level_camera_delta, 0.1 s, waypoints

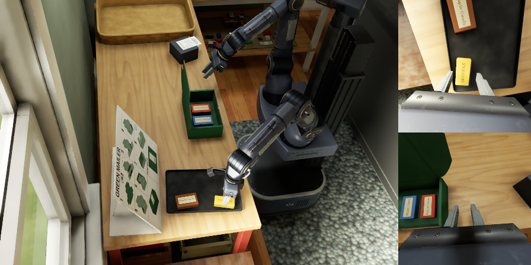R 113 1298 1487, -57 82 -8, -14 0 99, 28. L 190 1350 843, -10 99 1, 10 0 99, 56. Base. Camera 2152, 5 76 65, 100 -6 0

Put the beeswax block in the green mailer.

R500500501 L501515497500499500495 B500500500
